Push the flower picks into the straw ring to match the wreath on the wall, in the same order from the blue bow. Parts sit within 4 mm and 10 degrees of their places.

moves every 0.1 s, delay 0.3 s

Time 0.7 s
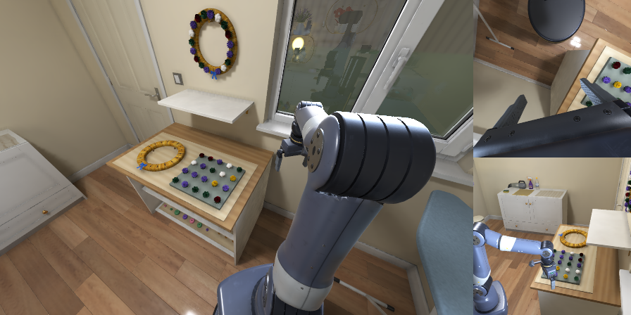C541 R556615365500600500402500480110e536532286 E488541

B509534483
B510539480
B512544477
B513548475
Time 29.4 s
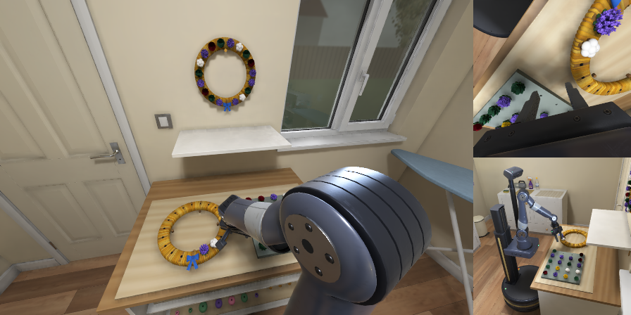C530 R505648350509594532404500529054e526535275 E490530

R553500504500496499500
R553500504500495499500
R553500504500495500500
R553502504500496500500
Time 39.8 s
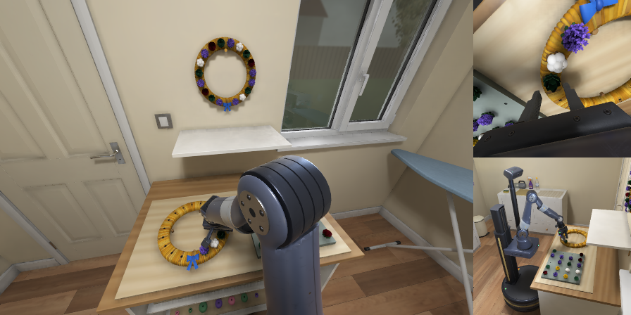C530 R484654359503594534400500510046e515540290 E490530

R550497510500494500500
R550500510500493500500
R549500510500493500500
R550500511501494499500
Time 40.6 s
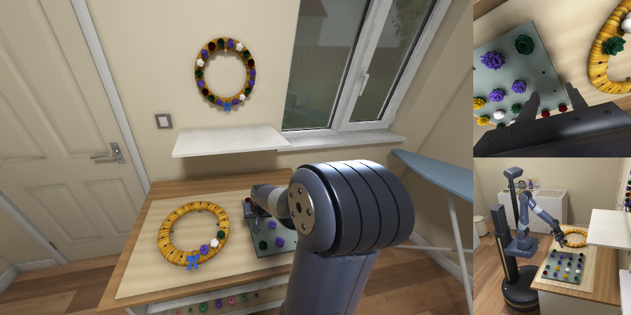C530 R523648367497594534400500492054e529536283 E490530

R526516505500496499500
R514515502500497499500
R505511501
R500506500
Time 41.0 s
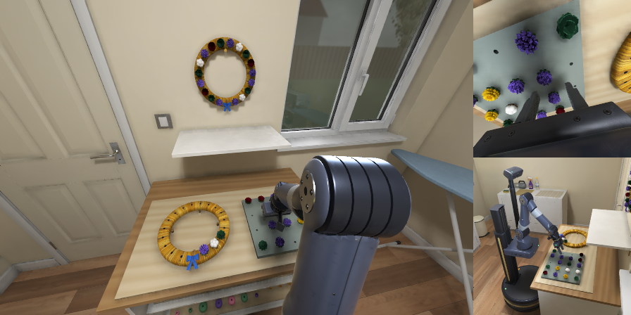C530 R540651371494594534401499485054e535538289 E490530

hold
hold
hold
hold
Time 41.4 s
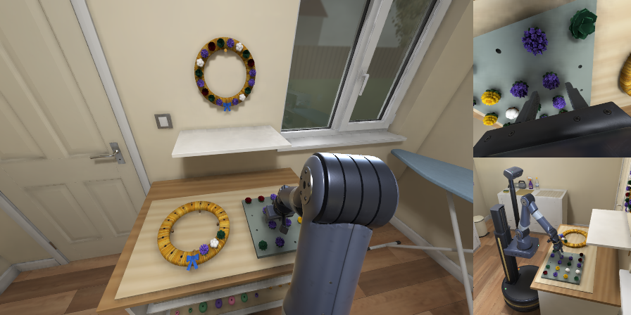C530 R542655371494594533402500483054e536539293 E490530

hold
R500500499
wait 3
R500504500
R500509500
R500513500
R500515500500500500491
R500513499
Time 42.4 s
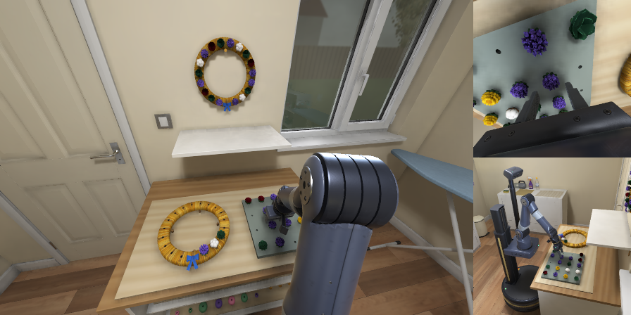C530 R542656371494594534402500483054e536539294 E490530

R500510499
hold
hold
hold
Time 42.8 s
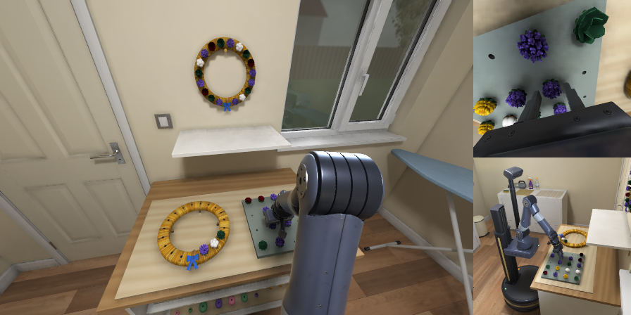C530 R542662371494594533402500483045e537541298 E490530

R500500500500500500491
hold
R500500500500500500491
R500500499500500500491
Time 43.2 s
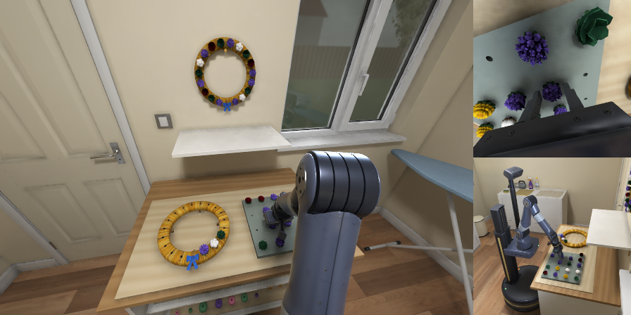C530 R542663371494594533402500483044e537542299 E490530

hold
R500500499500500500491
hold
hold
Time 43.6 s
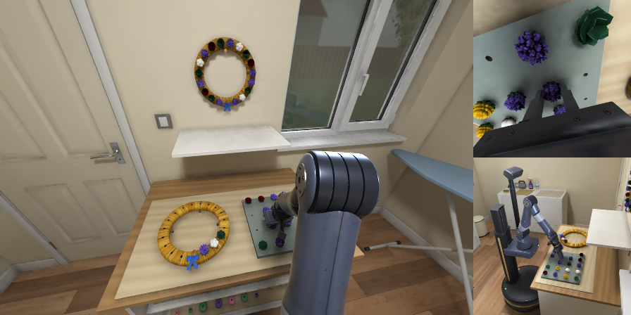C530 R542663371494594533402500483035e537542299 E490530

R501494500
R501486500
R500474500
R497464499
R486461499
R473463499
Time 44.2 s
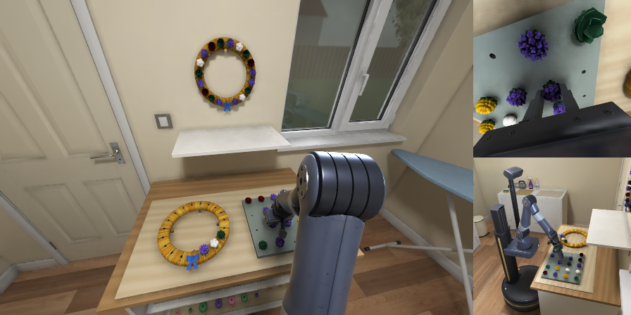C530 R542659371494594533402500483035e537541297 E490530

R461476498
R453489498
R449497498
R449499498
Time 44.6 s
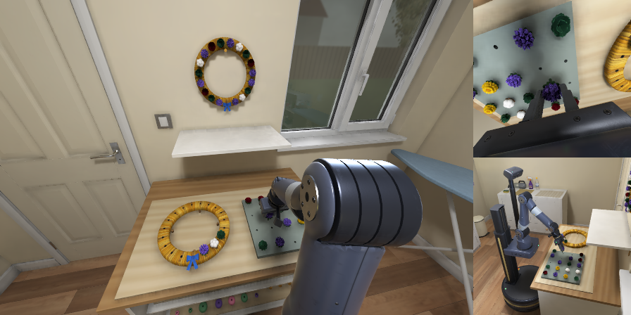C530 R534644371495594534401501483035e534537285 E490530

R449500498
R450500498
R449501498
R452504498
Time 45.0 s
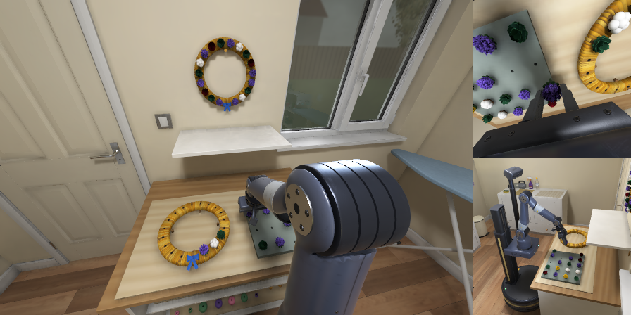C530 R512642370495594534401501483035e529536283 E490530

R463510498
R473515499
R486514499
R495512499
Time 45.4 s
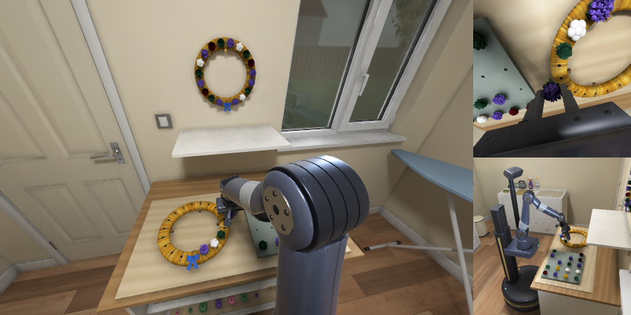C530 R491643370495594534401501483035e522538287 E490530

R500506499
hold
R501499500
hold
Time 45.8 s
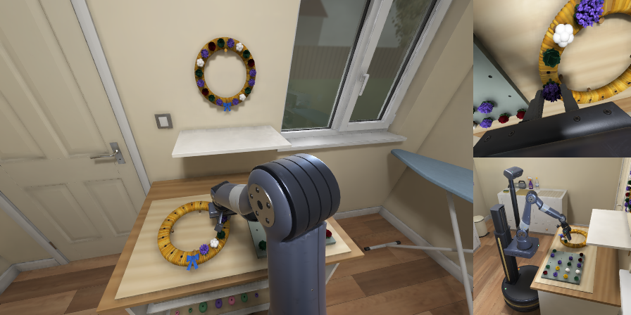C530 R485649369494594533402500483035e518540291 E490530

hold
hold
hold
R501499500
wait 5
R502506499
R503512499
R502514500
R501513500
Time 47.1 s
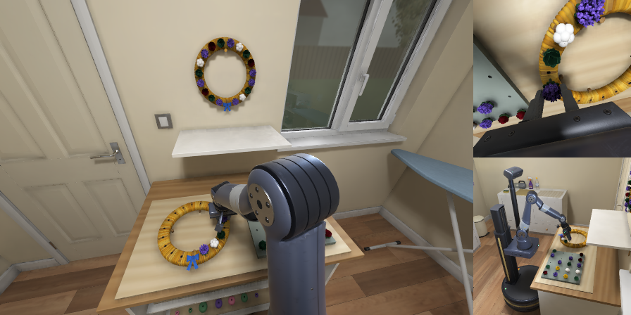C530 R485650370494594534402500483035e518540292 E490530

R501513499
R501513499
R501514500
R501516500
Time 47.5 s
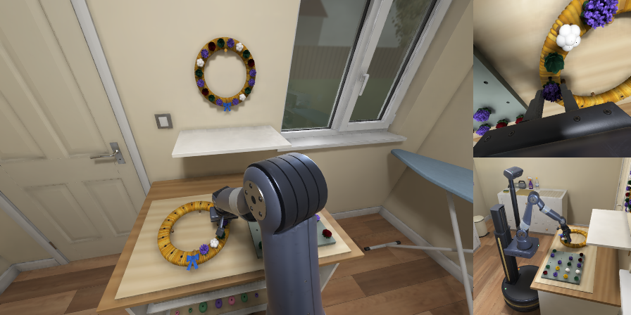C530 R486655370494594533402500483035e516541295 E490530

R501516500
R501513499
R501509499
R501509499
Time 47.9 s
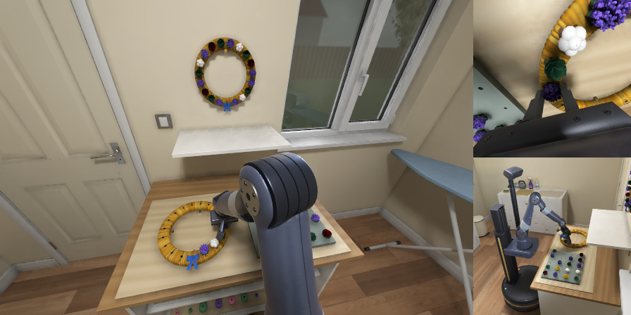C530 R486661370494594534402500482035e515543298 E490530

hold
hold
R501504499
R501500499499500500512
R501499499
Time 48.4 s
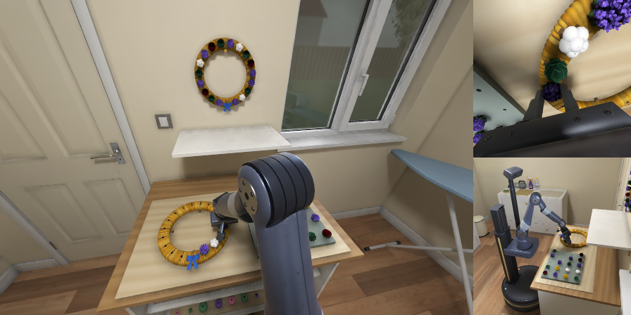C530 R486661370494594535402500483035e514543299 E490530

hold
hold
R501498500
R501493500
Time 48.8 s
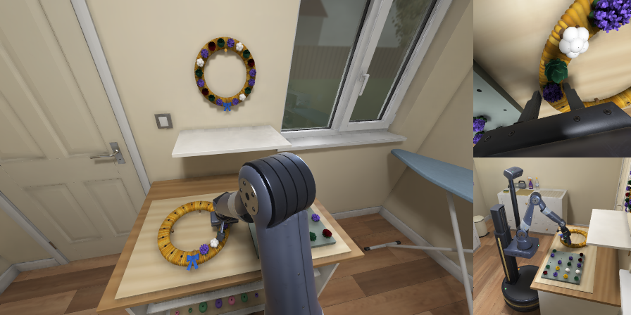C530 R486661370494594534402500483047e514543298 E490530

R501486499
R506476500
R513468501
R529473503
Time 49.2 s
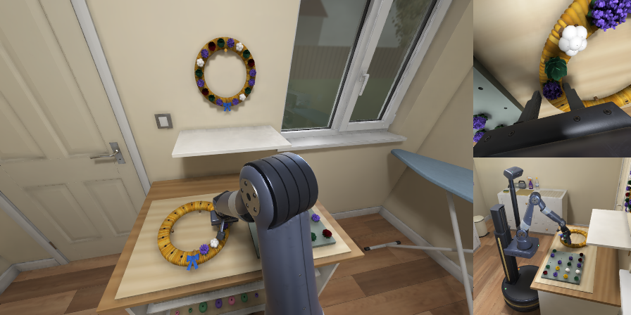C530 R486660370494594534402500483047e515543298 E490530

R544484504500500500507
R552494505
R553498505
R554499506
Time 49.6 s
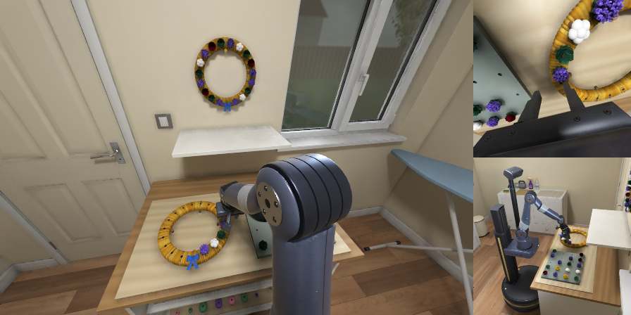C530 R492649370494594534402500483047e521539291 E490530

R553500506
R553500505
R553500505
R553500506
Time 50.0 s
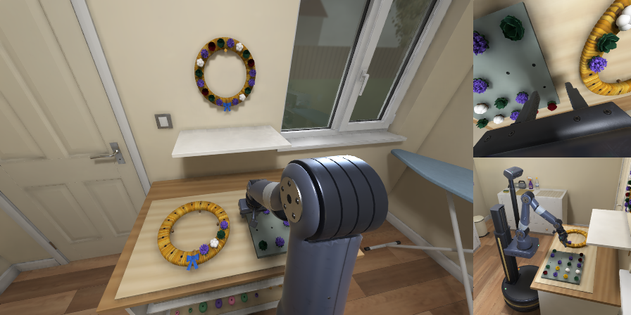C530 R518647373493594534402499482054e528538288 E490530

R554500506
R552500505
R552500505
R552500506
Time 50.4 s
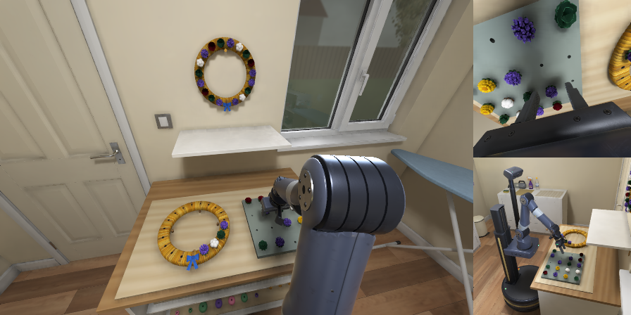C530 R541647375494594534402499482054e535538290 E490530

R552499506
R553499506
R553500505
R552502505
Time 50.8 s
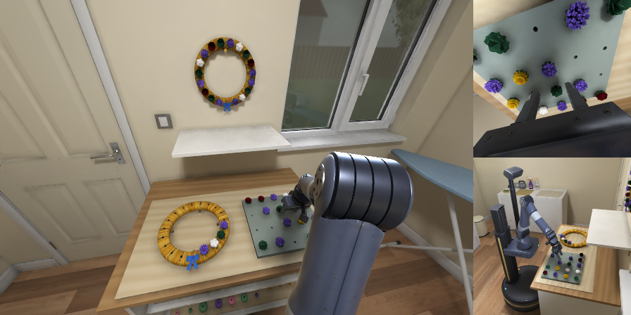C530 R564647377494594534402500482054e542540294 E490530

R549504505
R540511504
R529516503
R516516502
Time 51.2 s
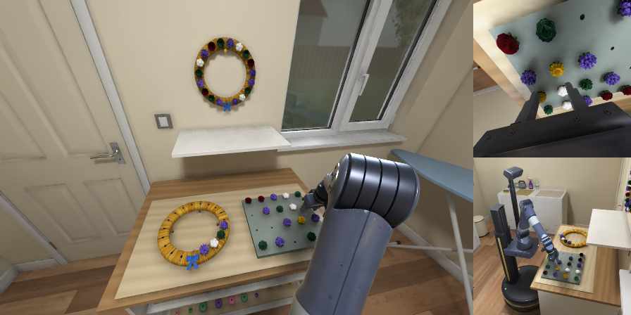C530 R586648379494594534402500483054e552544299 E490530

R505511500
R501505500
hold
hold
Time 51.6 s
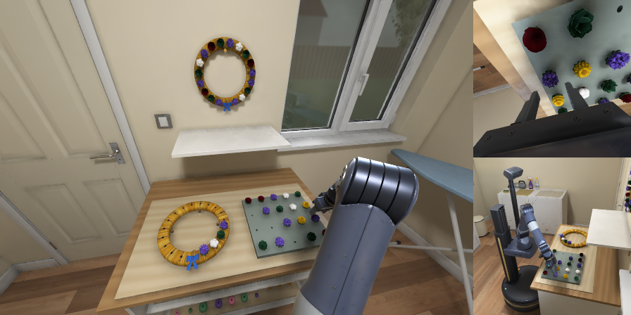C530 R597654381494594533402500483054e560549304 E490530

R499500499
hold
R499504499
R499508499
R499513499
R499515499500500500491
